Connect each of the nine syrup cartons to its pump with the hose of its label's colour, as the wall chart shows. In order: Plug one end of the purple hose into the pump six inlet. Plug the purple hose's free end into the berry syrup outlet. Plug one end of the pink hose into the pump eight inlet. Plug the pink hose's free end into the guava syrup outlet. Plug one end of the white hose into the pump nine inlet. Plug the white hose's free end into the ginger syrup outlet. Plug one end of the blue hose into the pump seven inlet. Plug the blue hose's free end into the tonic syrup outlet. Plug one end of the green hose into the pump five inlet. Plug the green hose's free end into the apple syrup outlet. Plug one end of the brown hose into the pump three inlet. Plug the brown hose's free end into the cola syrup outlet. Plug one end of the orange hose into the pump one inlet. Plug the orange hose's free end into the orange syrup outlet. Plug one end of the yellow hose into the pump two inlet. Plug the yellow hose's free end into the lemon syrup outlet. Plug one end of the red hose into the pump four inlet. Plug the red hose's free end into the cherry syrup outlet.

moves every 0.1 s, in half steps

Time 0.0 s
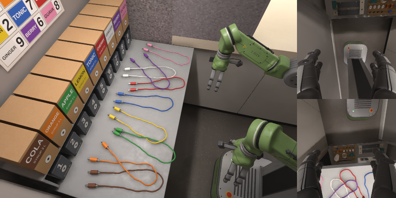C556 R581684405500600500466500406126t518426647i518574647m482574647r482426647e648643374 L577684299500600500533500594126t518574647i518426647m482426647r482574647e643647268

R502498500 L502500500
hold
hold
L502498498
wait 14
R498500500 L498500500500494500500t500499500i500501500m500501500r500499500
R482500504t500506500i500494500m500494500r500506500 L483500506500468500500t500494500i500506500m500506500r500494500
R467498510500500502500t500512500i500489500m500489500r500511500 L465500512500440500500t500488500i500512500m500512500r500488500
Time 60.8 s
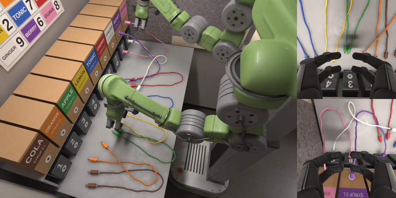C556 R486658479483598507482504402018t518483631i518517630m482517631r482484630e552633434 L463681345490599503472500404024t518520631i518480631m482480631r482520631e536650320

R488470419504448503500
R491506414502438502500
R500532421502436500500
R516554432502436500500
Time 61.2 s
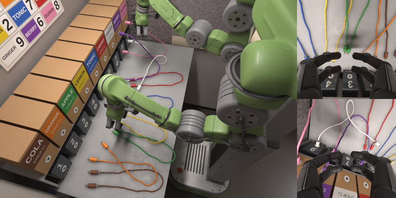C556 R484661461480598501527507404018t518483631i518517631m482517631r482483630e556633426 L463681345490599503472500404024t518520631i518480631m482480631r482520631e536650320

R527570444500436500500
R529580456498436498500
R524586467497436494500
R515592478495436495500
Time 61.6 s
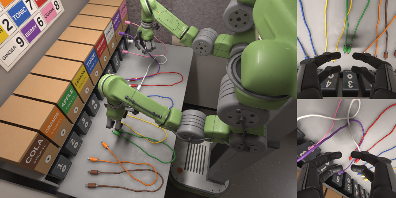C556 R490679452485598491569504428019t518483631i518517631m482517631r482483630e563640421 L463681345490599503472500404024t518520631i518480631m482480631r482520631e536650320

R508596487495438495500
R504590485496440497500
R505582475496442499500
R506562469498452500500
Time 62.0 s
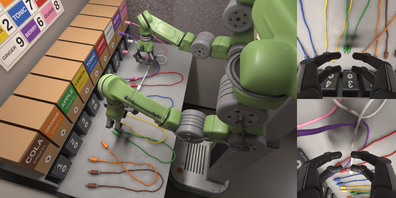C556 R491698448494598483593500464019t518483631i518517631m482517631r482483630e562645421 L463681345490599503472500404024t518520631i518480631m482480631r482520631e536650320

R508540469500466500500
R505522477500482500500
R503510490
hold
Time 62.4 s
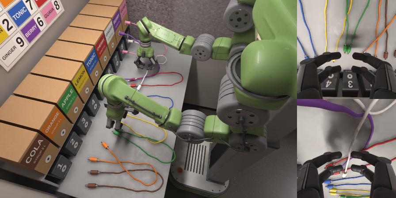C556 R491703444496598482597500476019t518483631i518517631m482517631r482483630e562647420 L463681345490599503472500404024t518520631i518480631m482480631r482520631e536650320

R500500500
hold
hold
R495526489500504502500
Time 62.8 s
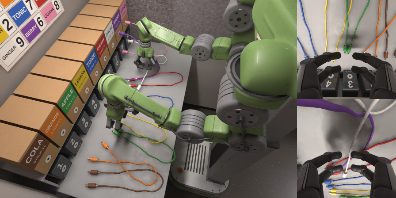C556 R491703444496598482597500475019t518483631i518517631m482517631r482483630e562647420 L463681345490599503472500404024t518520631i518480631m482480631r482520631e536650320

R488550481500506502500
R490554485500506500500
R495544495t500504500i500497500m500497500r500503500
R500526498t500506500i500495500m500495500r500505500
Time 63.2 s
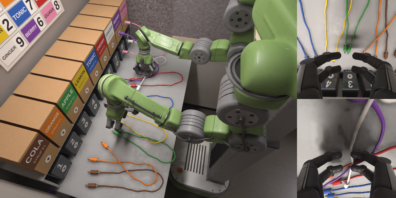C556 R489714441495598482596499472018t518483631i518517631m482517631r482483630e562652419 L463681345490599503472500404024t518520631i518480631m482480631r482520631e536650320

R502510500m500495500
Rt500504500i500501501m500495500r500505500
Rt500503500m500495500r500505500
Rt500503500m500495500r500505500
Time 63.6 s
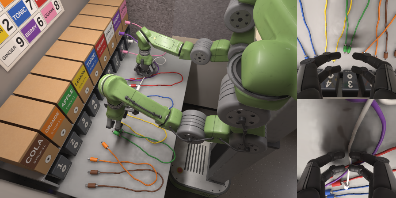C556 R489715441495598482596500472008t518490631i518514629m482511631r482490631e562653419 L463681345490599503472500404024t518520631i518480631m482480631r482520631e536650320

Rt500503500m500495500r500505500
Rt500504500i500503502m500495500r500505500
Rt500504500m500495500r500505500
Rt500504500m500494500r500505500
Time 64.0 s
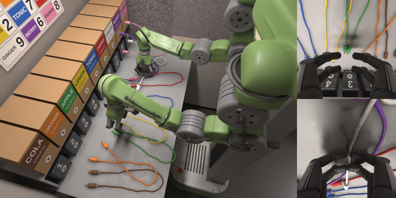C556 R489715441495598482596500472005t518494631i518514629m482508631r482494631e562653419 L463681345490599503472500404024t518520631i518480631m482480631r482520631e536650320

Rt500504500m500494499r500506500
Rt500504500m500493499
Rt500501499i500499501m500495497r500505497
R506500497t500507495i500489496m500485490r500515490
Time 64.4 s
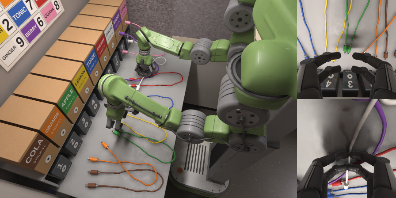C556 R489714441495598482596500472000t518498630i518514629m482507632r482495632e562653419 L463681345490599503472500404024t518520631i518480631m482480631r482520631e536650321

R519492494500496500500t500513489i500479488m500475480r500524480
R535482490500490500500t500516486i500475482m500470473r500529473
R551484486500482500500i500477483r500530473
R558494483500478500500t500515488m500470475r500529474
